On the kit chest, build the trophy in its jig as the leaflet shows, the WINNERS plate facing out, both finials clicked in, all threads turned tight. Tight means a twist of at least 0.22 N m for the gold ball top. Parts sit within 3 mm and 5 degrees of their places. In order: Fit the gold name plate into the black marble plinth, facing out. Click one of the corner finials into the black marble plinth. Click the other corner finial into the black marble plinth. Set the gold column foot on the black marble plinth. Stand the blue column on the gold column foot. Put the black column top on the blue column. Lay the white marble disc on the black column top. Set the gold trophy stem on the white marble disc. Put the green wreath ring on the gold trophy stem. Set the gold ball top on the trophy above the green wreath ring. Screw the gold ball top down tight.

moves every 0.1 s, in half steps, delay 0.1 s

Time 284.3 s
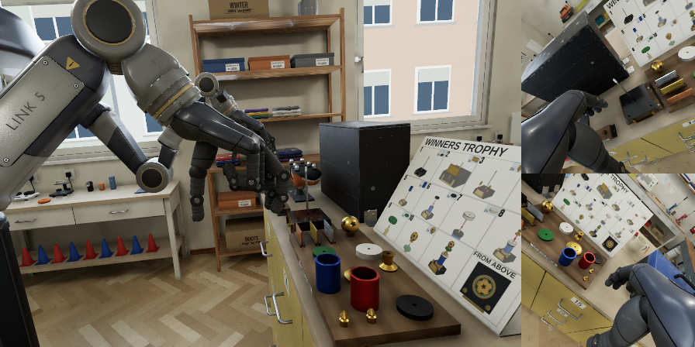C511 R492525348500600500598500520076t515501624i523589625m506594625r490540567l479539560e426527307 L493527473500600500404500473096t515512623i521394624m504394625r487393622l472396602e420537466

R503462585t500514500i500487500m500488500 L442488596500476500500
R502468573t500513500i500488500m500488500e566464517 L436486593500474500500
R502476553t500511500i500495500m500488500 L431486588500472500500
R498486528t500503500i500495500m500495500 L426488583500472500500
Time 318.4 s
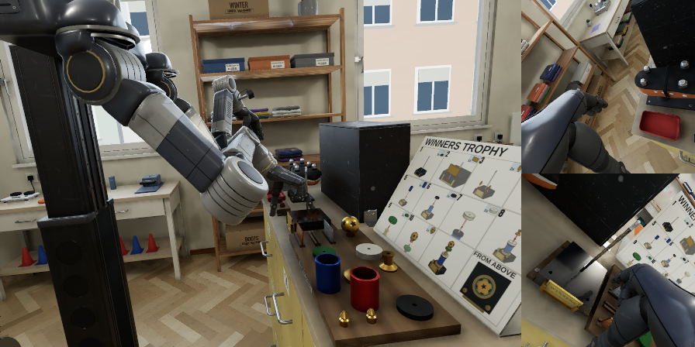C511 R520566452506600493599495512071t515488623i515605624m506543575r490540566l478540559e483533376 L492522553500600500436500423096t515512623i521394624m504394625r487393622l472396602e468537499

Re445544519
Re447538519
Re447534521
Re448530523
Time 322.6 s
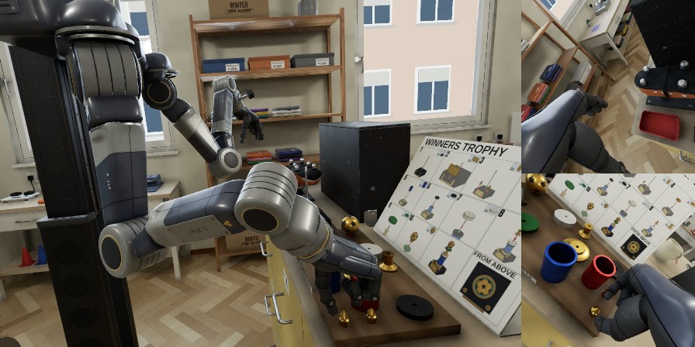C511 R530574355503600509595494530016t515525625i516568626m506543574r490540566l479539560e441551375 L492522553500600500436500423096t515512623i521394624m504394625r487393622l472396602e468537499

R498524502t500507500i500494500
R496514500i500494500
Rt500506500i500493500
R498500500t500506500i500494500
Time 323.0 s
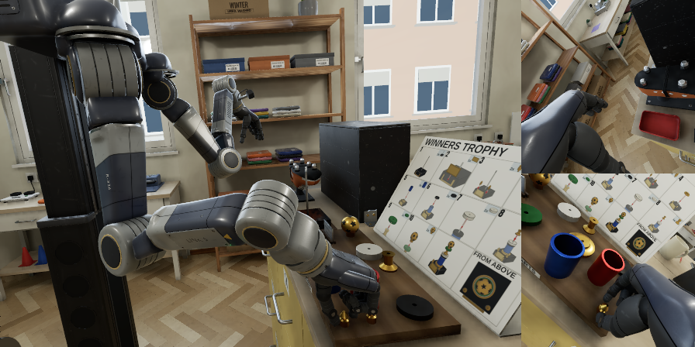C511 R529579355503600509595494530006t515532625i516563626m506543574r490540566l479539560e440551376 L492522553500600500436500423096t515512623i521394624m504394625r487393622l472396602e468537499

Rt500506500i501493500
Rt500505498i501495498
Rt501511496i502489496m500500498r500500498l500500498
Rt502517493i503483493m500500497r500500497
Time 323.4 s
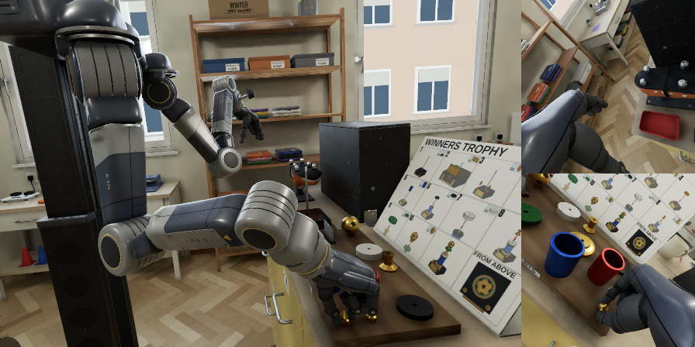C511 R529578355503600508595494530002t515534625i516559626m506543574r490540566l479539560e440551376 L492522553500600500436500423096t515512623i521394624m504394625r487393622l472396602e468537499

Rt502518493i503482493l501500497
Rt502518493i503482493m500500497r500500497
R498498500m500500497r500500497l501501497
R498488500t502517494m500500497r500500497
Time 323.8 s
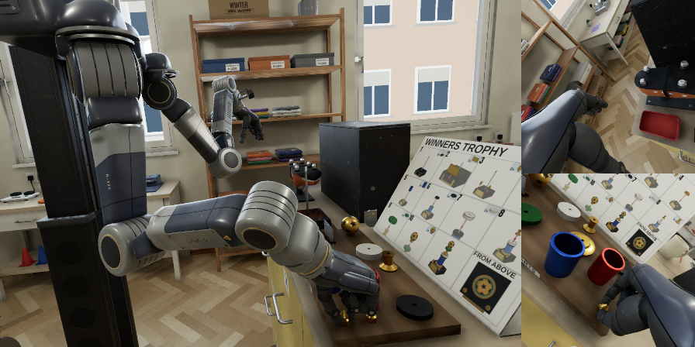C511 R529579355503600508595494530000t515536624i517559626m506544571r490540563l479539557e440551376 L492522553500600500436500424096t515512623i521394624m504394625r487393622l472396602e468537499

R498476500m500500497r500500497l500500498
R498460500t503517494m500500497r500500497l500500498
R498446504
R497428516500502500500m500500497r500501497l500501498
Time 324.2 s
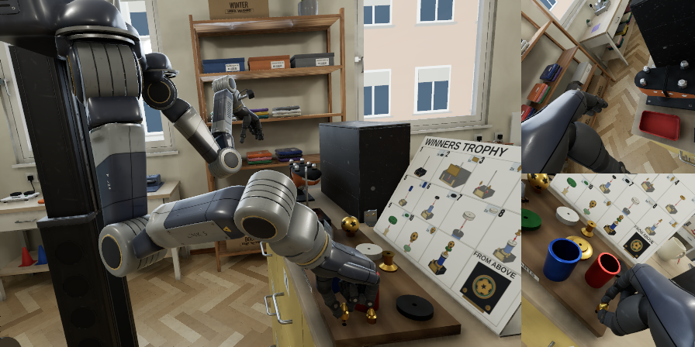C511 R529572355503600508595494530000t514536624i517559626m506544567r490540559l479540554e442551374 L492522553500600500436500423096t515512623i521394624m504394625r487393622l472396602e468537499

R494420534500504502500
R488436561500506502500
R485460585500508500500t504517494m500501498r499501499l500501499
R484482597502510500500
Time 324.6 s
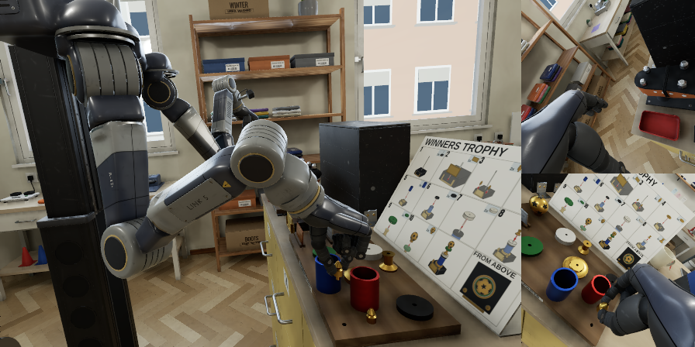C511 R528558365503600508596495527000t515536624i517559626m506544564r490541557l479541552e442551375 L492522553500600500436500423096t515512623i521394624m504394625r487393622l472396602e468537499

R484496599502510500500
R484504601500510500500r500502499
R484504601500510500500
R484504599500510498500
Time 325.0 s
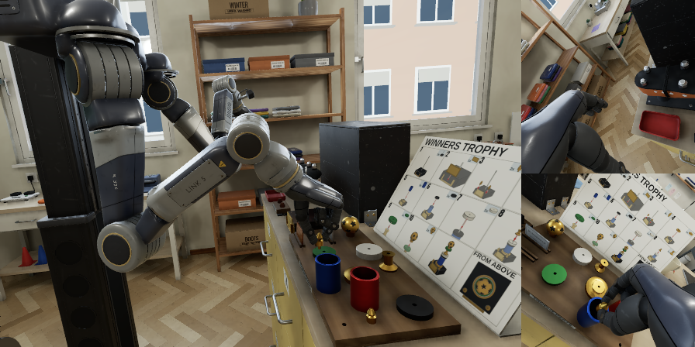C511 R525557388504600508598495519001t515536624i517559626m506545563r490542556l478542551e435552383 L492522553500600500436500423096t515512623i521394624m504394625r487393622l472396602e468537499

R484504599500510498500
R482504601502510500500
R482504601502510500500
R484504599500510500500
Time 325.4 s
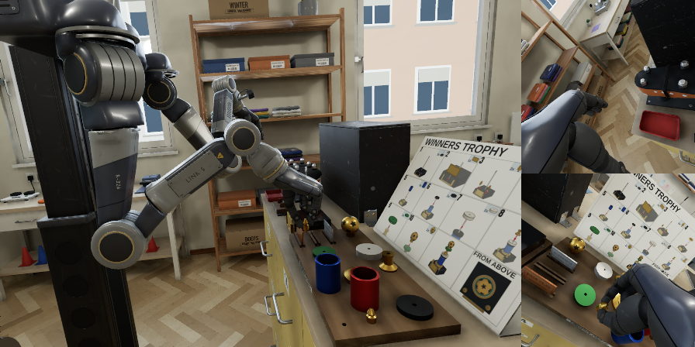C511 R521558410505600508599495511001t515536624i517559626m506545563r490543556l478542551e432552384 L492522553500600500436500423096t515512623i521394624m504394625r487393622l472396602e468537499

R486502599500510500500
R484502599502510500500t504517494e570496474
R484504599502510500500
R484504597500510500500
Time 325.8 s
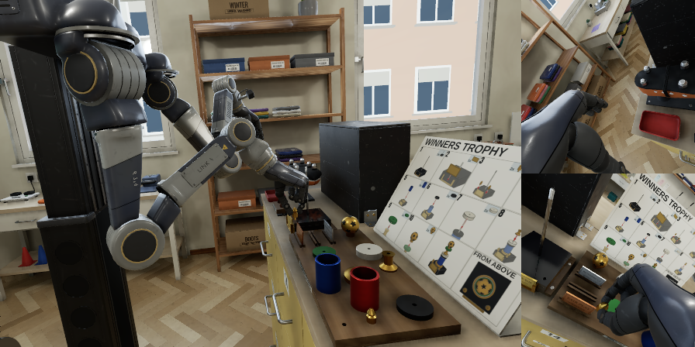C511 R518559433505600507600494504001t516536624i517559626m506545563r490543556l478542551e446551379 L492523553500600500436500423096t515512623i521394624m504394625r487393622l472396602e468537499

R484502599500510500500
R484502601502510500500
R484504601502510500500
R486506599502510500500
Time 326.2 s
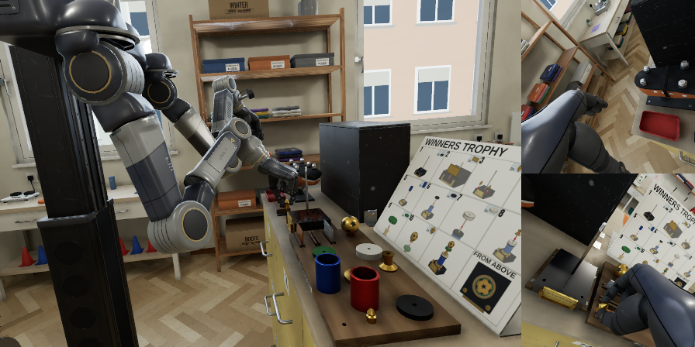C511 R515560455506600506600494496001t516536624i517559626m506545563r490543556l478542551e466545388 L492523553500600500436500423096t515512623i521394624m504394625r487393622l472396602e468537499

R492510596502510500500
R511522579502508500500e542466559
R533532556502506500500
R536532528
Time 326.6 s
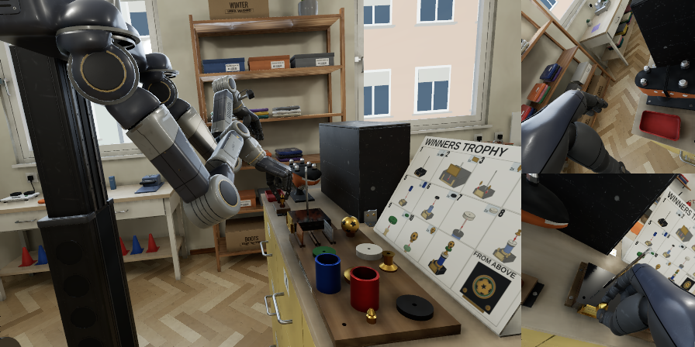C511 R517564475507600506599494489001t516536624i517559626m506545563r490543556l478542551e476538401 L492523553500600500436499423096t515512623i521394624m504394625r487393622l472396602e468537499

R528524508
R514512499
R504502496
hold
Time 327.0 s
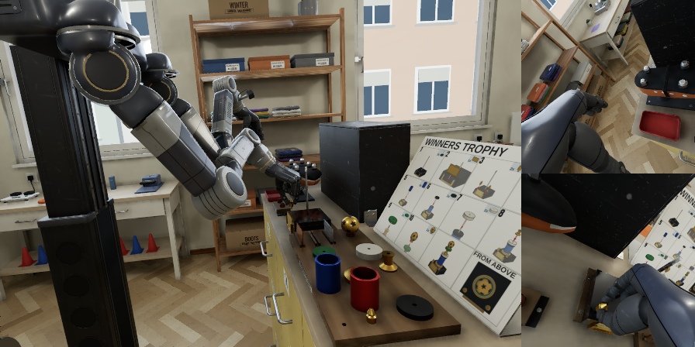C511 R522568478506600507599494488001t516536624i517559626m506545563r490543556l478542551e477537402 L492523553500600500436499424096t515512623i521394624m504394625r487393622l472396602e468537499

hold
hold
hold
R498498496
hold
